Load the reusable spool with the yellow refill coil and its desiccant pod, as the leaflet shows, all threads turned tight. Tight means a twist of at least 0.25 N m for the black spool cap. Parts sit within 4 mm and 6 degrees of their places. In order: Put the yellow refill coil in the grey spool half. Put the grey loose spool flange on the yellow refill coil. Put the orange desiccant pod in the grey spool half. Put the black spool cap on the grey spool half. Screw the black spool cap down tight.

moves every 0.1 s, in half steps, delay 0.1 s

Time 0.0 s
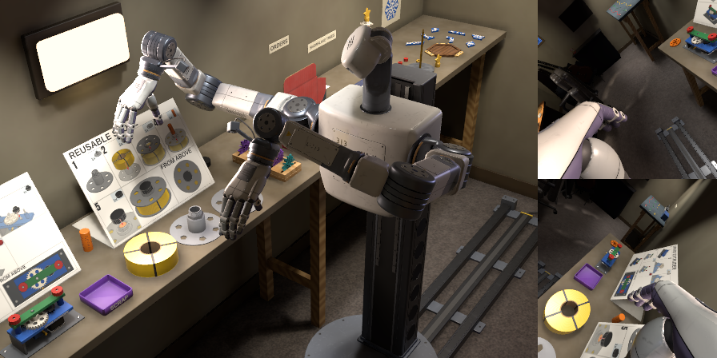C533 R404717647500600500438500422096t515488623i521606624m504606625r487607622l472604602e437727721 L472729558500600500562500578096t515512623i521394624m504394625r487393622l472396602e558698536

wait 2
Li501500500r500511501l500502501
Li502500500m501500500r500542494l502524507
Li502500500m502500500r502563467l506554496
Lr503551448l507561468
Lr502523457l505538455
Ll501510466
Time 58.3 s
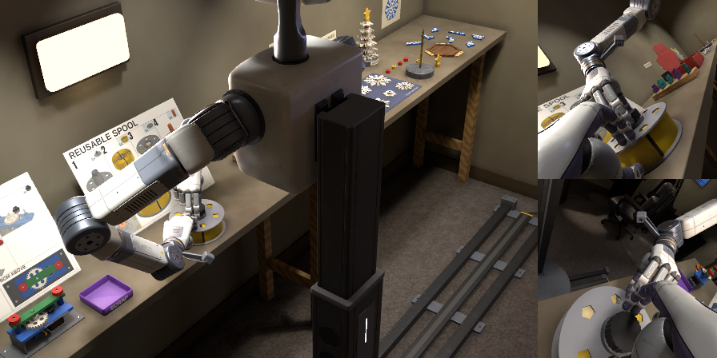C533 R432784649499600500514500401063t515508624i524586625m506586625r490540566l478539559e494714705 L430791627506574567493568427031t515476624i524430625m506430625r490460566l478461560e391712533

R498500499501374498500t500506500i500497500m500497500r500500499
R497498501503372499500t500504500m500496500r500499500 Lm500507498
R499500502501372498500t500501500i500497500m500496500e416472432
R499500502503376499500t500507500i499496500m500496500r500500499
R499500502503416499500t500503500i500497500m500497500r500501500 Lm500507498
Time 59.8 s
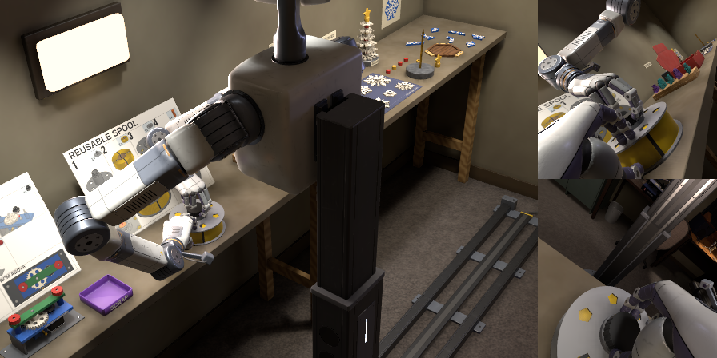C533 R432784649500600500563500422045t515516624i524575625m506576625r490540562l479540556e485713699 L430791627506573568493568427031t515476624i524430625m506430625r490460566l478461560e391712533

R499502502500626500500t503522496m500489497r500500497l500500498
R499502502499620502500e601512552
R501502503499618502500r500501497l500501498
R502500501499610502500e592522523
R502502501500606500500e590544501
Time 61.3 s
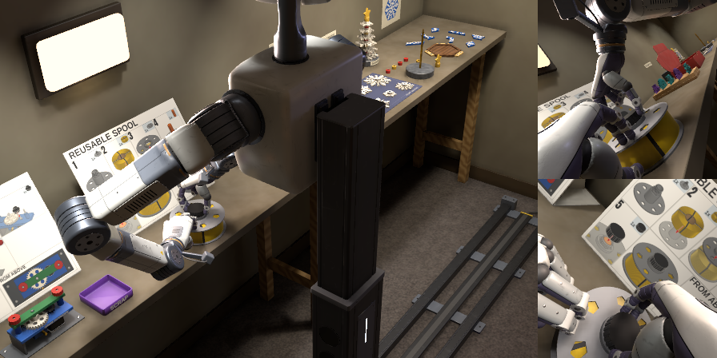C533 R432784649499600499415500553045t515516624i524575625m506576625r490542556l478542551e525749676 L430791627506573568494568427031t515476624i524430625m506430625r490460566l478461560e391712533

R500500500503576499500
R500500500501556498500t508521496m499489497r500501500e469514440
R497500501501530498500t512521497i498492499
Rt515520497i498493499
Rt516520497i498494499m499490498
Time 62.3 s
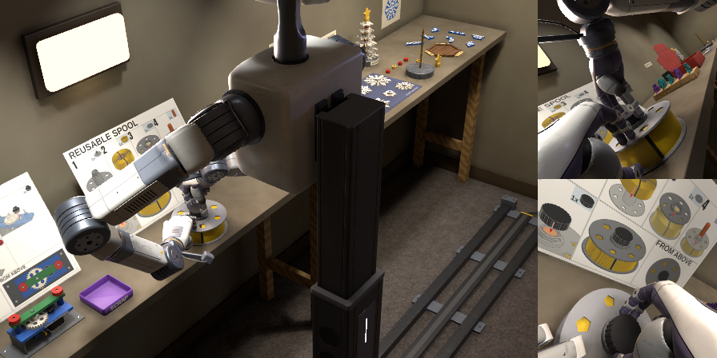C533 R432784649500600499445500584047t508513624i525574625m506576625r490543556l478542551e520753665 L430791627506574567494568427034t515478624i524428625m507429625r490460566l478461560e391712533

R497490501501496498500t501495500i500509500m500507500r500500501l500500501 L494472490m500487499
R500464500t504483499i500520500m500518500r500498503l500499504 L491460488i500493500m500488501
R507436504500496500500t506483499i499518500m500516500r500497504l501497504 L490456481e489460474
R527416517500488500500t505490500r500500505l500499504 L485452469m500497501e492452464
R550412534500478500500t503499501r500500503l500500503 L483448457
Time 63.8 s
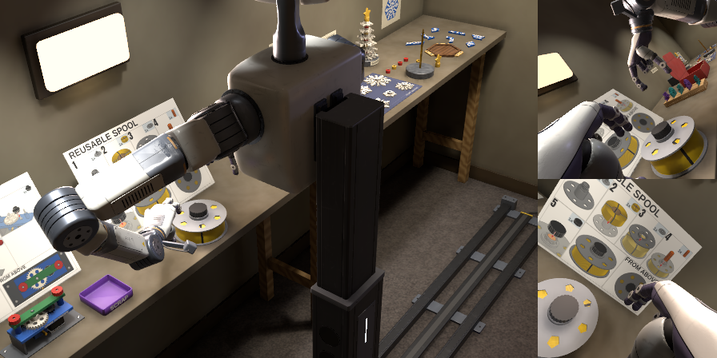C533 R452756662500600500422500562084t514497624i524596625m506596625r490540566l478539560e536745685 L423770610506574567493567426062t515492624i524415626m507415625r490460566l478461560e393691510

hold
hold
hold
hold
hold
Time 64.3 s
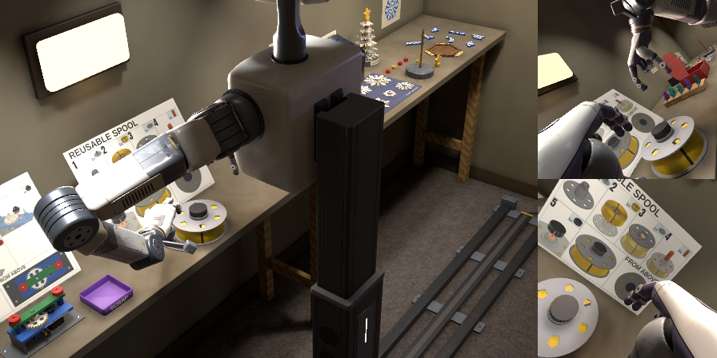C533 R452757662500600500422500562084t514497624i524596625m506596625r490540566l478539560e536745685 L423770610506574567493567426062t515492624i524415626m507415625r490460566l478461560e393691510

hold
hold
hold
hold
hold
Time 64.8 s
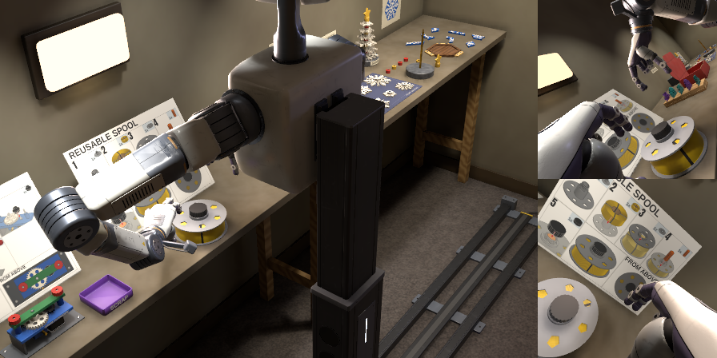C533 R452757662500600500422500562084t514497624i524596625m506596625r490540566l478539560e536745685 L423770610506574567493567426062t515492624i524415626m507415625r490460566l478461560e393691510

done
